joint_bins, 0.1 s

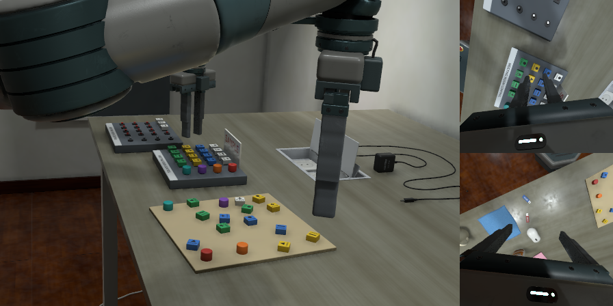R joints 104 44 -88 80 -82 103 -126, 673 -341 283, 0 0 -100, 29 96 0, 128. L joints 102 76 -109 100 91 -82 -22, 524 552 90, 0 1 -100, 71 70 1, 34. Torso joints 615. Base. Camera 491 -1001 534, 9 95 -31, 100 -7 5

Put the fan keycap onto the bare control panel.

128 128 128 128 128 128 128 255 126 119 130 131 128 130 152 68 128 128 128 128
